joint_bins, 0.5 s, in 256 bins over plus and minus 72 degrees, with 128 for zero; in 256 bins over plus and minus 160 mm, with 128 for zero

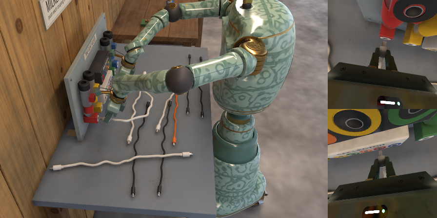R joints 93 -1 -111 61 -126 71 -129, 617 15 80, 42 1 -91, 1 -100 0, 17. L joints 102 40 -122 84 -117 53 -141, 617 274 79, 41 -1 -91, -1 -100 1, 17. Torso joints 355. Base. Camera 311 1288 983, 5 -77 -64, -100 -7 1

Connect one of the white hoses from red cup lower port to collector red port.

126 125 129 117 132 126 120 0 126 124 130 119 134 128 121 0 128 128 128 128
